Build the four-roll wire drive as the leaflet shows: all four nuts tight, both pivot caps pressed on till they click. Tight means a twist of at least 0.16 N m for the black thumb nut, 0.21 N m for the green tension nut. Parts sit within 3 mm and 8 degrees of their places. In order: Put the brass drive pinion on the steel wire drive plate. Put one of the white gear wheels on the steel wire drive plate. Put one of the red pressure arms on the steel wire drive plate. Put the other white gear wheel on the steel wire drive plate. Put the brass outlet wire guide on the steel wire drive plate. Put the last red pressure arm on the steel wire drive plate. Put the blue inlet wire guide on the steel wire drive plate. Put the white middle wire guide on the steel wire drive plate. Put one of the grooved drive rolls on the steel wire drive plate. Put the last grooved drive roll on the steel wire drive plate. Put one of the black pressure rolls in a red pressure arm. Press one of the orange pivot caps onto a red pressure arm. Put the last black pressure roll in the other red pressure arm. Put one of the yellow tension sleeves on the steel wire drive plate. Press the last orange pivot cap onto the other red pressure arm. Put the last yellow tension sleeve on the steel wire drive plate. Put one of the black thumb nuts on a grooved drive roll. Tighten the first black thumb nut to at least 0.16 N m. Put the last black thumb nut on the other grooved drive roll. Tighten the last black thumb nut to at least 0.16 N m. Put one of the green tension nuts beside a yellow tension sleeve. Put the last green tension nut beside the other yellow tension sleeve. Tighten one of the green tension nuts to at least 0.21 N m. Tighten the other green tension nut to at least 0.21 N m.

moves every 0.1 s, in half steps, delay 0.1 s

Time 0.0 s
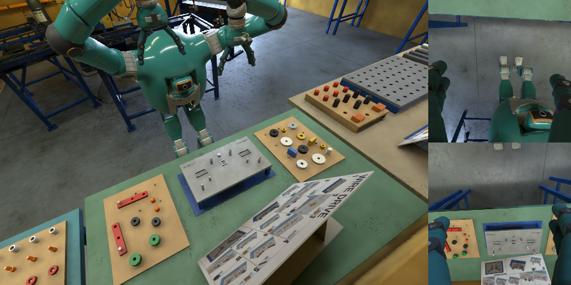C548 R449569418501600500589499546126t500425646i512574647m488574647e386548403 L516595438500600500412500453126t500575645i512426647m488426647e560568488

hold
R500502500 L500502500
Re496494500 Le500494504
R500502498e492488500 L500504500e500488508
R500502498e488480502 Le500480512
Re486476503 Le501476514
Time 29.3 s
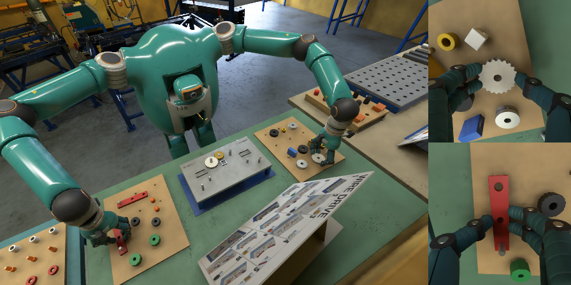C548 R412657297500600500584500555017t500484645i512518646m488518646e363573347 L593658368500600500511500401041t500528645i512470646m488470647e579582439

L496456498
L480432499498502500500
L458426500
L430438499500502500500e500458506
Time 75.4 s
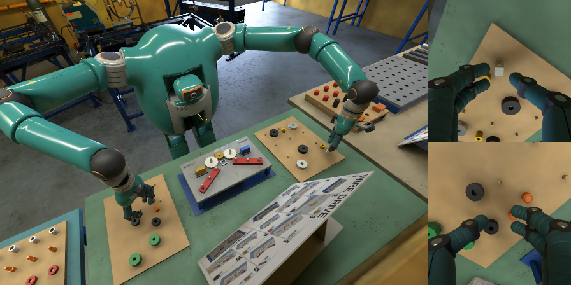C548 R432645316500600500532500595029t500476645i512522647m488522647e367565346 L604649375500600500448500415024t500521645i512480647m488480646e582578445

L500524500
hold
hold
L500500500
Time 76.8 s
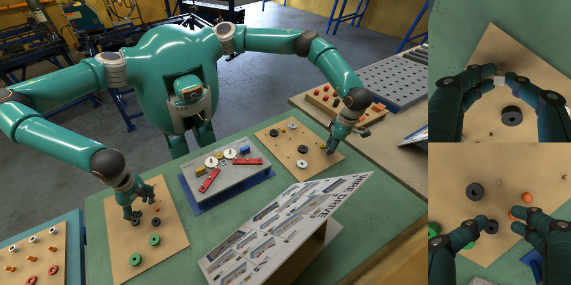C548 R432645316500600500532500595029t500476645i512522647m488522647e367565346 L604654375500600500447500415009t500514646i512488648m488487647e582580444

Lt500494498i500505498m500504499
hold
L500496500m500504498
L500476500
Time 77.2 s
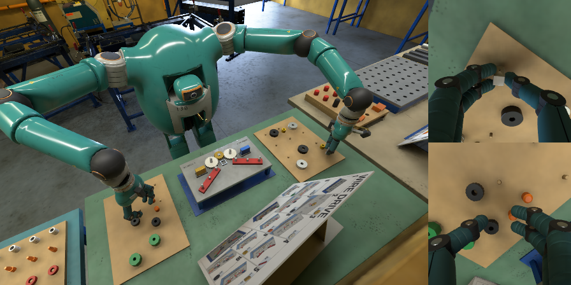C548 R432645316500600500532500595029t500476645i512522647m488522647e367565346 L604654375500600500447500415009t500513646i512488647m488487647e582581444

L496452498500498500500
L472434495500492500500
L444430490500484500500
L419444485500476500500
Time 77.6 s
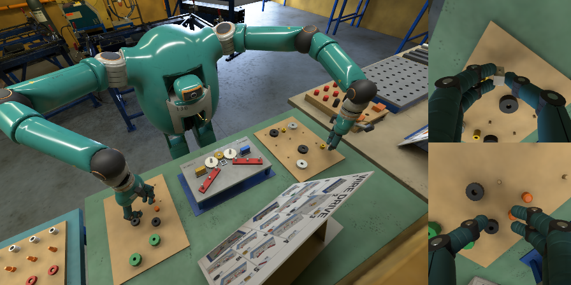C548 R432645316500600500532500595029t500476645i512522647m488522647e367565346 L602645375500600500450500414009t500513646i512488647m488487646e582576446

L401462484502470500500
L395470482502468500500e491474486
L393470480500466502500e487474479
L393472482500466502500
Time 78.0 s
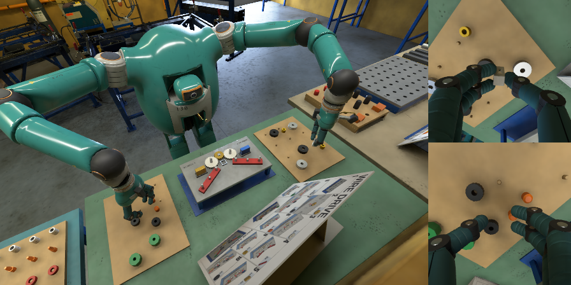C548 R432645316500600500532500595029t500476645i512522647m488522647e367565346 L582636371501600500468500405008t500513646i512488647m488487646e581570445

L393474482502468502500
L393476482502468502500
L393476480500466500500
L391482482500466500500
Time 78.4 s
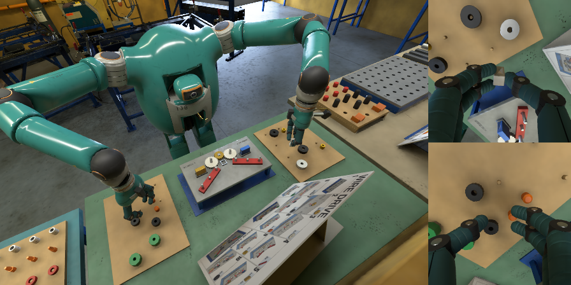C548 R432645316500600500532500595029t500476645i512522647m488522647e367565346 L559630367500600501493501400008t500513646i512488647m488487646e577566438

L391488482502468500500
L389492480502468502500
L389498480500466502500
L389500482500466500500e454488442
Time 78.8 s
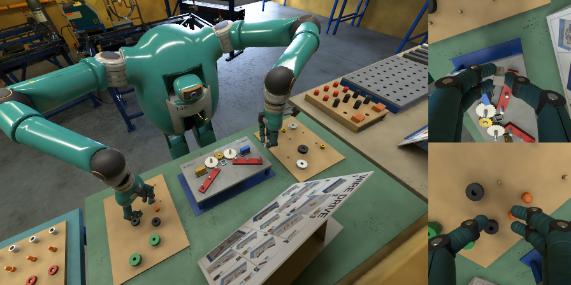C548 R432645316500600500532500595029t500476645i512522647m488522647e367565346 L535627363500600501517501401008t500513646i512488647m488487646e570564427

L391500482500468500500e446486442
L393500482500468500500
L399498482500470502500
L423510487500476502500
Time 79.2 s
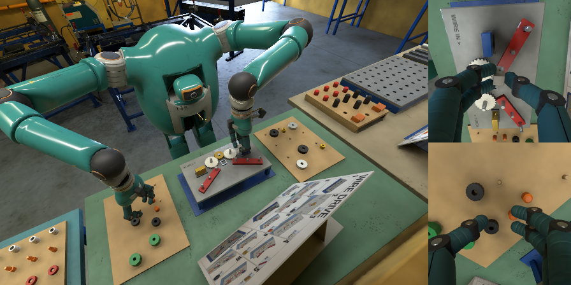C548 R432645316500600500532500595029t500476645i512522647m488522647e367565346 L511626359500600501540501409008t500513646i512488647m488487646e559561415

L452514492500486500500
L478510497500494500500
hold
hold
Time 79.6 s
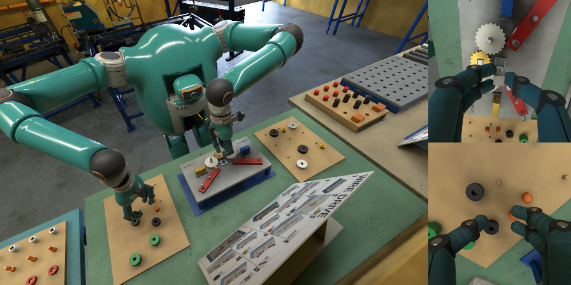C548 R432645316500600500532500595029t500476645i512522647m488522647e367565346 L499629357500600502551502414008t500513646i512488647m488487646e551562408

hold
L500514500
L500526498498500500500
L500534498
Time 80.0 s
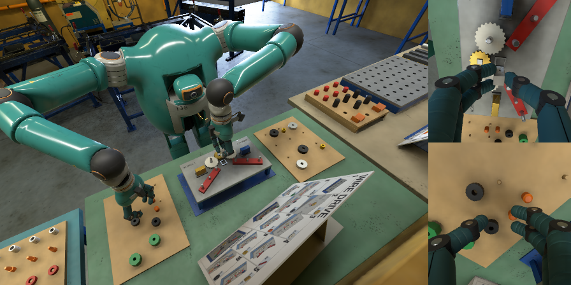C548 R432645316500600500532500595029t500476645i512522647m488522647e367565346 L499630357499600501551502414008t500513646i512488647m488487646e552563408

L500532498496500500500
L500526500
L502518500
L500516500
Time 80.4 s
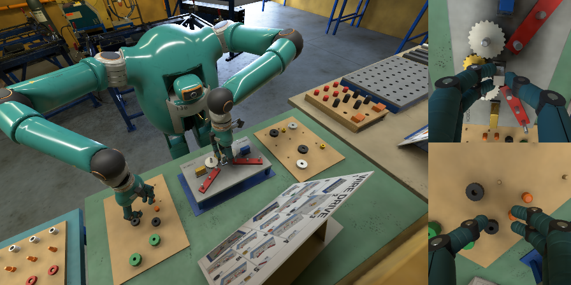C548 R432645316500600500532500595029t500476645i512522647m488522647e367565346 L499636357499600499551500414008t500513646i512488647m488487646e552566408

L500514500
L500510500
hold
hold
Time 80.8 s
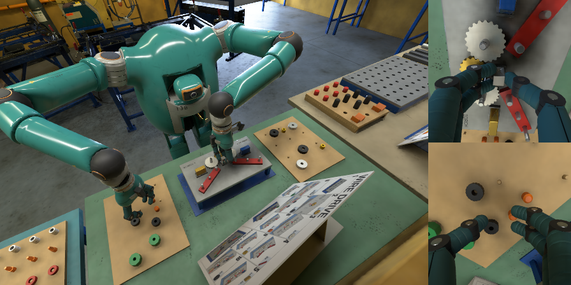C548 R432645316500600500532500595029t500476645i512522647m488522647e367565346 L499639357499600499551500414008t500513646i512488647m488487646e552568408

L500500500t500496499i500504499m500502500
Lt500499500i500501500m500501500
Lt500501500i500499500m500499500
L500496500t500502500i500498500m500498500
L500480500t500503500i500496500m500497500
L506460500500502500500t500504500i500495500m500496500
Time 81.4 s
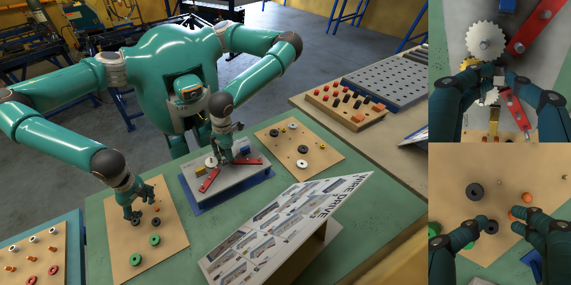C548 R432645316500600500532500595029t500476645i512522647m488522647e367565346 L499639357499600499551500414011t500514646i512487647m488486647e552568408

L536456503t500511500i500488500m500488500
L568464503500504500500t500517500i500483500m500483500
L590482504
L598494506502504500500t500508499
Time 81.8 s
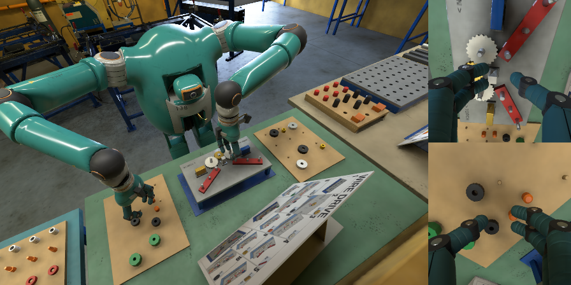C548 R432645316500600500532500595029t500476645i512522647m488522647e367565346 L507630357499600499550500413033t500526646i512476647m488475647e557564412

L602500506502506500500
L602500506500506500500
L602502506500504500500
L600504506500504500500
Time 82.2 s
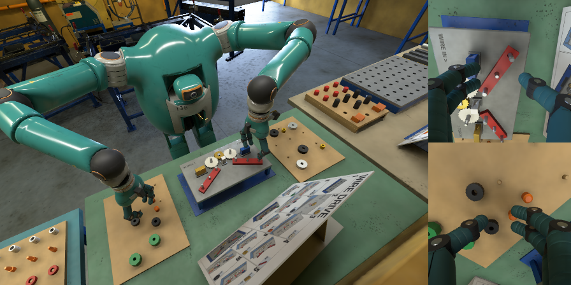C548 R432645316500600500532500595029t500476645i512522647m488522647e367565346 L529630359499600500547500411049t500533645i512467647m488467647e567565422

L600514506500506500500
L598522506500506498500
L594534504502506498500
L590544504e515518519
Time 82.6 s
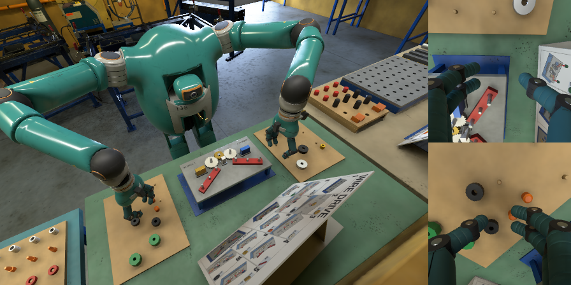C548 R432645316500600500532500595029t500476645i512522647m488522647e367565346 L550633360499600500543501410049t500533645i512467647m488467647e573567430

L586552504500504500500
L580550505500506500500
L560540504
L540528502500502498500
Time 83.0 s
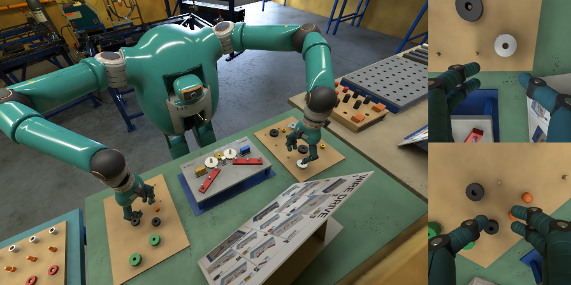C548 R432645316500600500532500595029t500476645i512522647m488522647e367565346 L569643361499600501539501408049t500533645i512467647m488467647e576572433

L520514501
hold
L500500500
hold
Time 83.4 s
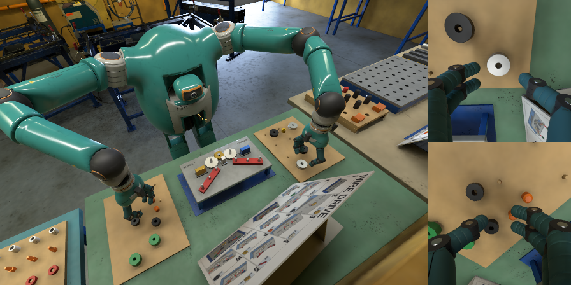C548 R432645316500600500532500595029t500476645i512522647m488522647e367565346 L575646362499600501539501408049t500533645i512467647m488467647e576575434

L500504500
L500518500498500500500
L498532502
L498542502
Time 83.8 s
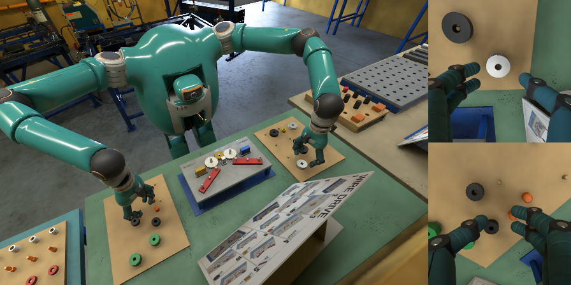C548 R432645316500600500532500595029t500476645i512522647m488522647e367565346 L575649362500600500539500408049t500533645i512467647m488467647e577575434

L500544500
L500536500
L500522500
L500510500
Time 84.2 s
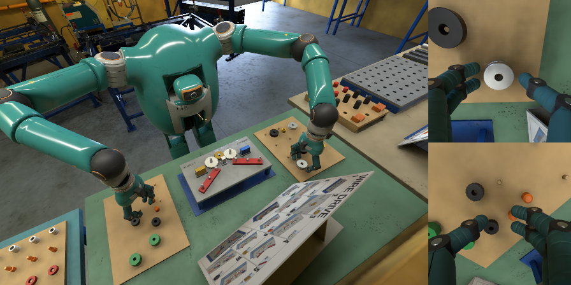C548 R432645316500600500532500595029t500476645i512522647m488522647e367565346 L575657362499600500539500408049t500533645i512467647m488467647e576580433

hold
hold
Lt500496500i500505500m500505500
Lt500495500i500506500
Lt500495500m500506500
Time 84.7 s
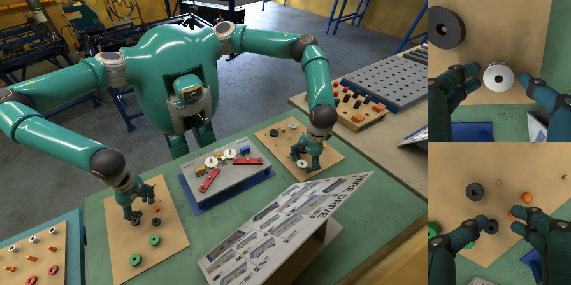C548 R432645316500600500532500595029t500476645i512522647m488522647e367565346 L575658362500600500539500408048t500533645i512468647m488468647e576580433

Lt500495500i500506500m500506500
Lt500495500i500506500m500506500
Lt500495500i500506500m500506500
Lt500501500i500506500m500501500
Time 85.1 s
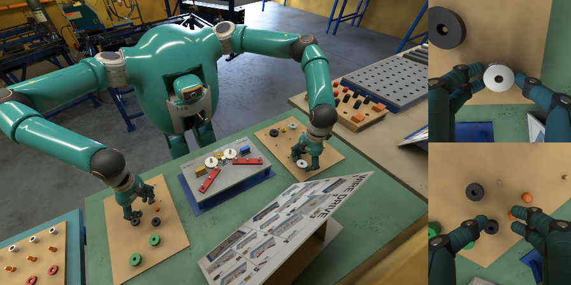C548 R432645316500600500532500595029t500476645i512522647m488522647e367565346 L575658362500600500539500408036t500527645i512474647m488475647e576580433

Lt500497499i500503499m500503499
Lt500490497i500507498m500508498
Lt500484495i500510496m500511496
Lt500484494i500512496m500512496
Lt500484495m500512496
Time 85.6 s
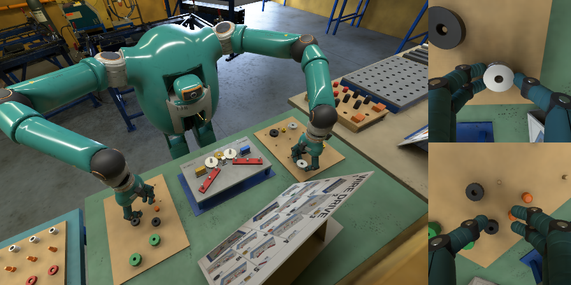C548 R432645316500600500532500595029t500476645i512522647m488522647e367565346 L575658362500600500539500408032t500525645i512476646m488477646e576580433

hold
hold
L500476500
L498452500
L482426497498504500500
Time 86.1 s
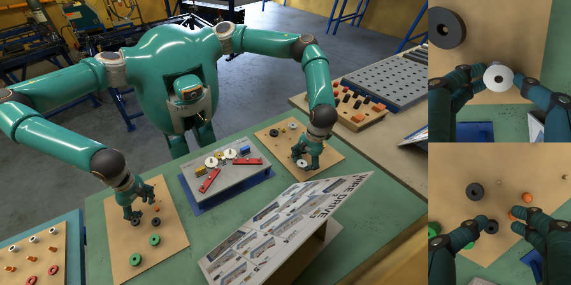C548 R432645316500600500532500595029t500476645i512522647m488522647e367565346 L575657362499600500539500408031t500525645i512476646m488477646e576580434

L460418498500508500500
L436422497500510500500
L418438495502514500500
L408450496502516500500
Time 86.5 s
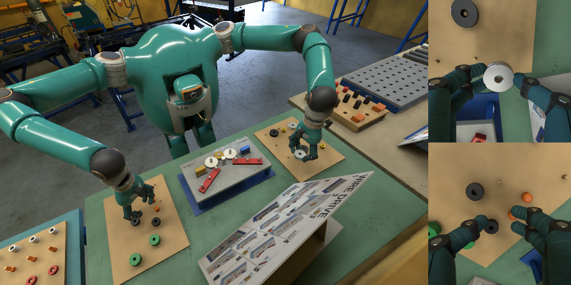C548 R432645316500600500532500595029t500476645i512522647m488522647e367565346 L566640361500600499534499406031t500525645i512476646m488477646e576571434

L402460494500516500500e479470473
L398470494500516500500
L394482494500516500500
L392494496502516502500
